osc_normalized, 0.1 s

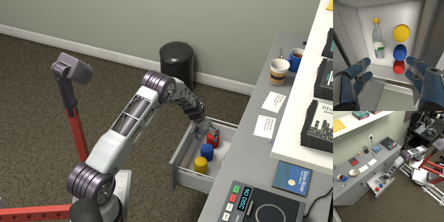R 748 571 235, 32 11 -94, -89 38 -26, 79, tips 18 -47 146, 18 47 147, -18 48 146, -18 -47 146. Camera 629 -791 1724, -4 72 -69, 100 3 -3

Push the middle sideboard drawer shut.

[-0.142, 0.026, 0.025, -0.051, -0.014, 0.011, -0.25, 0.000, 0.000, 0.000, 0.000, 0.000, 0.000, 0.000, 0.000, 0.000, 0.000, 0.000, 0.000]
